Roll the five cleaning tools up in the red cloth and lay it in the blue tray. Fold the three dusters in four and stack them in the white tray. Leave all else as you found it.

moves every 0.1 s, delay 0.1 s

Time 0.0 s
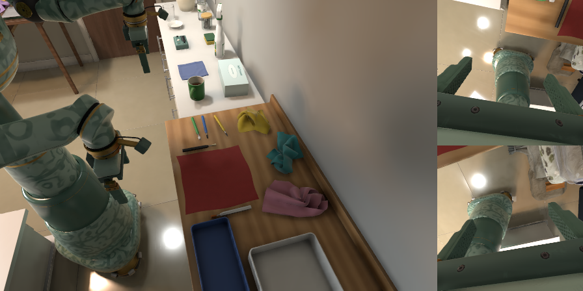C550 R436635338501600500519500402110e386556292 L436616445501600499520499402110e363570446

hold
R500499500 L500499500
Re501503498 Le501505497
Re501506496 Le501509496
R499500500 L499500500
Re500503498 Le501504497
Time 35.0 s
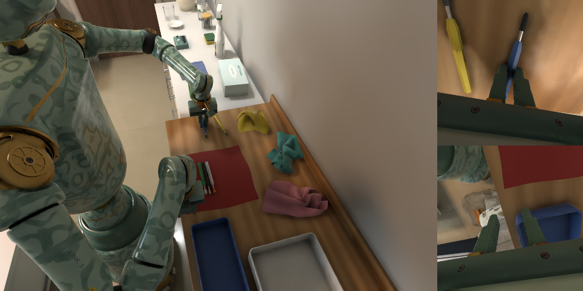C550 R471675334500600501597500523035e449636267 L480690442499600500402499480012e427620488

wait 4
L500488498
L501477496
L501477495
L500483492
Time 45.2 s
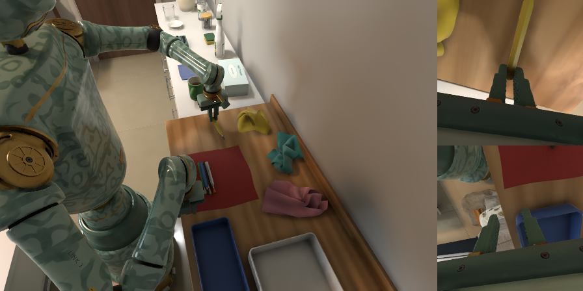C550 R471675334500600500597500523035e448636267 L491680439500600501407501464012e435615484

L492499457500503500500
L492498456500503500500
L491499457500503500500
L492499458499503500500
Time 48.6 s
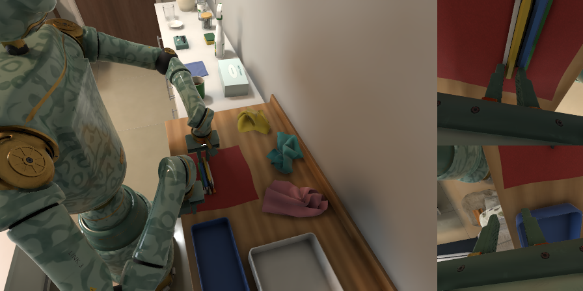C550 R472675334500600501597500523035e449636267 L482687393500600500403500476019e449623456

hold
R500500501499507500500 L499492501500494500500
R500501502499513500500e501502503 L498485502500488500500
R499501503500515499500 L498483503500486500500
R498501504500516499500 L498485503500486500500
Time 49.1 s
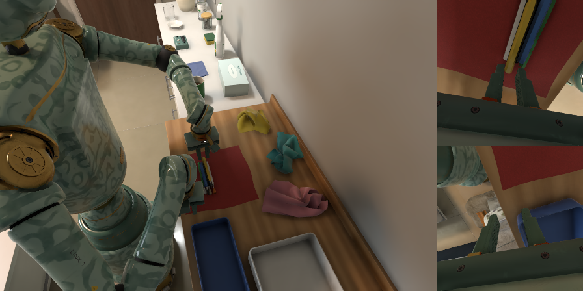C550 R472675335500600500599500511035e449636268 L482683394500600500406500465019e449621458

R499502504500516500500 L497489502500486500500
R499502504500515500500 L497493502500486500503
R499501505500516500500 L495496502500484500500
R499502505500518500500 L493499502501483500500
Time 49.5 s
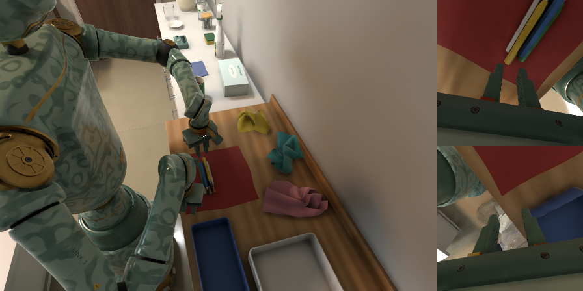C550 R471676336500600500599500486035e450636269 L481678395500600500417500445022e450617460

R499503506500518500500 L491501502501482500500
R499502506500518500500 L488501501500482500505
R498502507500518500500e503503506 L485500501500482500500
R498503507500518500500e502504507 L483501501500482500500
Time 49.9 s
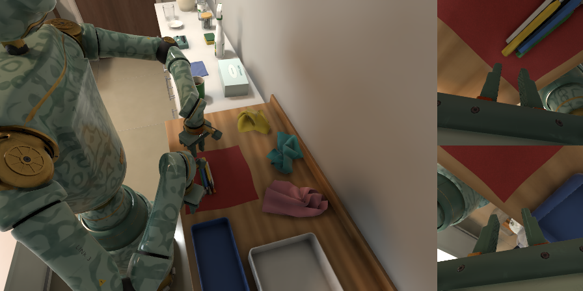C550 R471677339500600500590500456035e452636271 L476679395500600500438501422027e450615462

R498503507500519500500e503503506 L483502501500482500500
R499503507500519500500e503502506 L482502500500482500504
R499504507500518500500 L482502500500483500500
R498504506500518500500 L483502500500483500503
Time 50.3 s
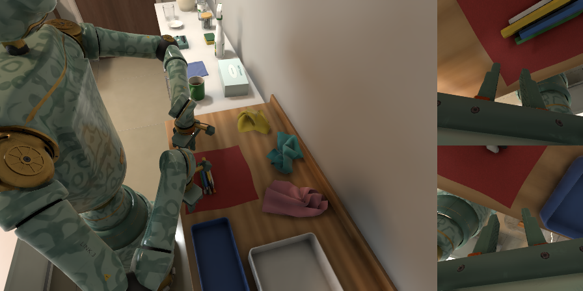C550 R471679342500600500576500435035e453637273 L469680396501600500459501409031e449615464

R498504506500518500500 L484503500500482501500
R499504506500518500500 L486503500500482500500
R499505505500518500500 L488504500500482500500
R499505503500518500500 L490504499500482500500
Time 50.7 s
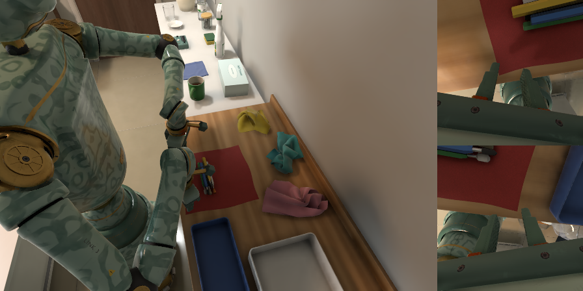C550 R470681345500600500555500416035e454638275 L462681396501600500485500401034e448614465

R499507503500515500500e496506503 L492505499500485500500e498506500
R499508503500511500500 L494506499500488500503
R498509502500509500500 L495509500500489500500
R499511502500509500500 L496511500500490500500
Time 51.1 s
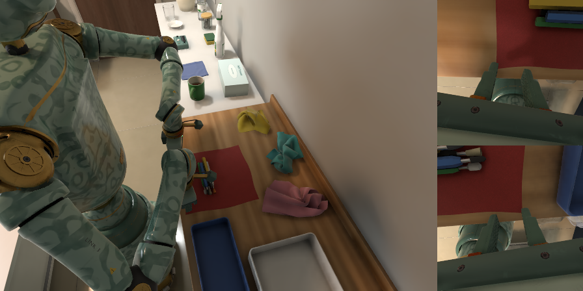C550 R470684346499600499536500407035e453640277 L459684395500600500507500400037e447616465

R499512501500509500500 L496512499500490500500
R499511501500508499500 L497512499500490500500
R499507501500505499500 L499508500500494500500
hold
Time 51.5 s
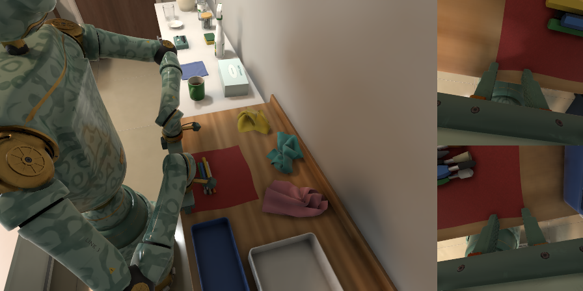C550 R470690347500600499523499403035e451642278 L458689395500600501522501402037e446620465

hold
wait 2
R500500500
R500503500 L499502500
R500505500 L499505500
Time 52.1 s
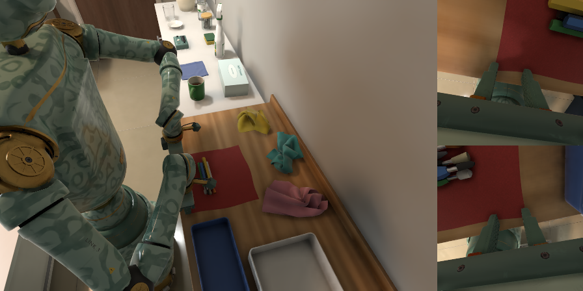C550 R470690347500600499523499403035e451643278 L458690395500600500522500403037e446620465

R500504500 L500505500
R500503500 L500503500
R499503500 L500503500500499500497
R499503500500500501495 L500503500500499500493
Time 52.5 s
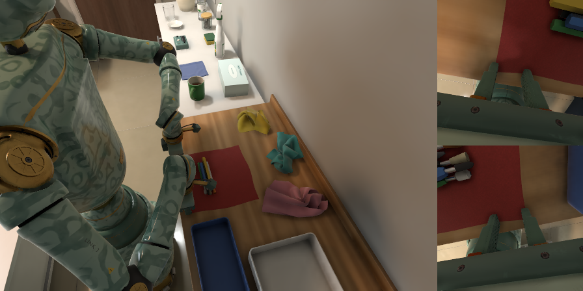C550 R470691347500600500523500403035e450643278 L458691395500600500522500403036e446621465

L500502500
R499503501500500500493 L500502499501500501494
R499502502 L501503498
R499502503500500500494 L501502498500500500494
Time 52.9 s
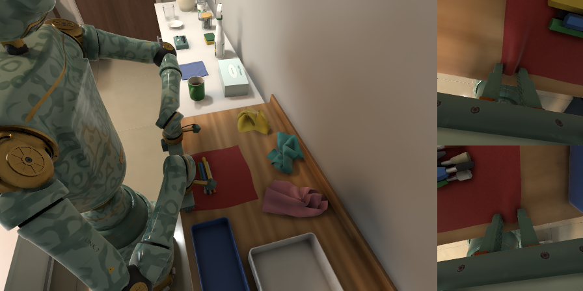C550 R470691347500600500523500403023e450643278 L458691394500600500523500403023e446621464

R499502503 L501502498
R499502503499500501494 L500502498501500500494
R498502503 L500502498
R499502502500500500496 L501502498500500501497
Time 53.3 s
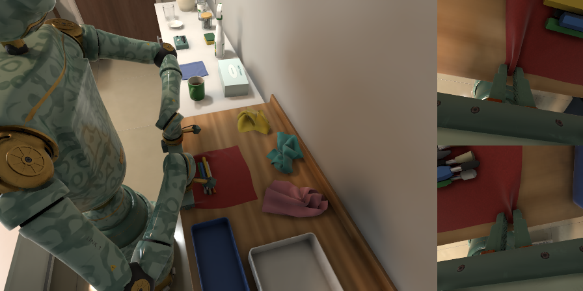C550 R469691349500600499523499403012e451644279 L458691393501600500523500403011e446621463

R499502503 L501502497
R499502503 L501502497
R499502503
R499502503 L500502498
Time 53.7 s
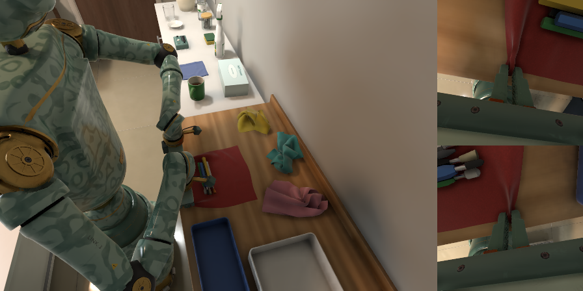C550 R469691350500600500523500403007e451644280 L459691392500600500523500403008e447621462

hold
hold
L500502500
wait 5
R499501500
R499500500 L500501500
R499499500 L500500500
hold
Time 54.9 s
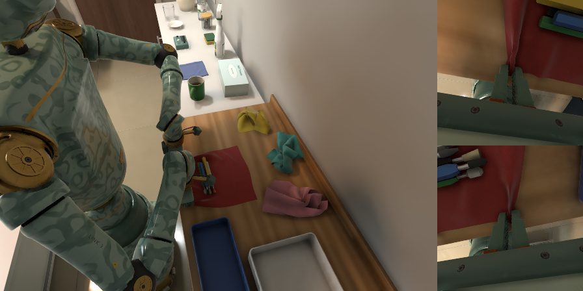C550 R469691350500600500523500403007e452644281 L459691392500600500523500403008e447621462

hold
hold
L500500500
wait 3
R502495500 L502496500
R504491500 L504492501
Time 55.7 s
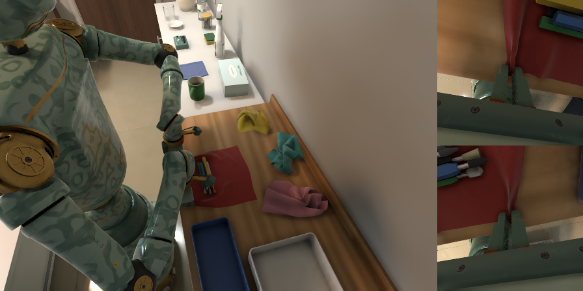C550 R469691350500600500523500403007e452644281 L459691392500600500523500403008e447621461

R505490501 L504490501
R504490501 L503490501
R504490501 L504490501
R505490500 L504490501
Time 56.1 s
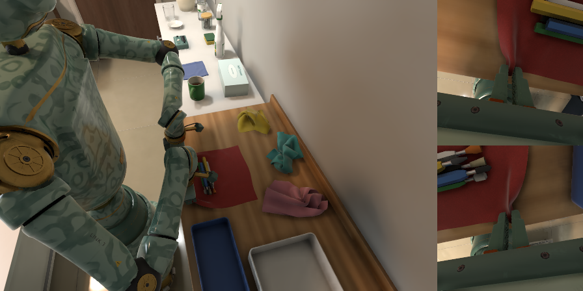C550 R471686351500600500523500403007e454642281 L461687392500600500523500403008e448618462

R504490500 L504490501
R504490501 L504490501
hold
R500498500
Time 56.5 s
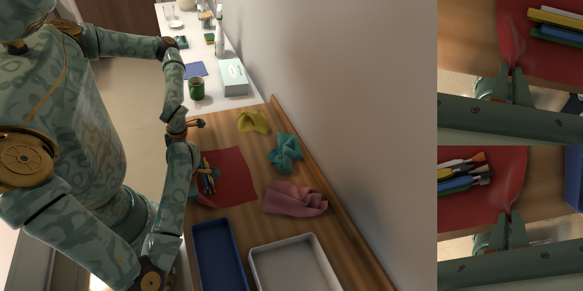C550 R473682351500600500523500403007e457639281 L463682393500600500523500403008e449615462

L500500500
hold
R501499500 L500499500
R503497499 L502496503
R506494498 L505493505
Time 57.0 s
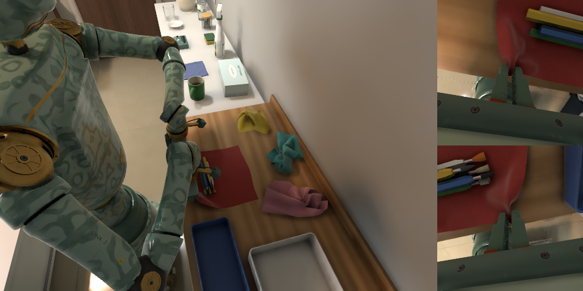C550 R473682351500600500523500403007e458638281 L463682393500600500523500403008e449615462

R508493498 L506492505
R508493498 L507492505
R508494499 L507494505
R508494499 L508495504
